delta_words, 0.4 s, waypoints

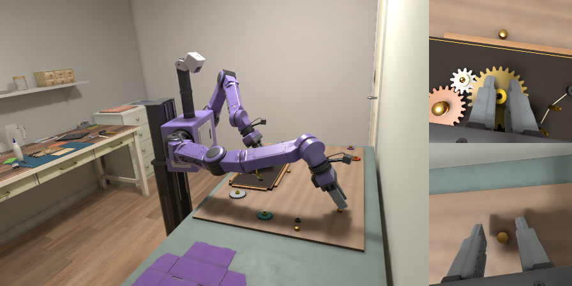R 364 505 809, 45 88 -17, -35 1 -94, 38. L 181 473 1201, 49 83 -28, -50 0 -87, 17. Base. Camera 1356, -3 31 95, 99 11 0

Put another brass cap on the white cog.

R right 1 down 4 away 1 tipaway 0 L right 1 down 3 near 1 close 17 B500500500
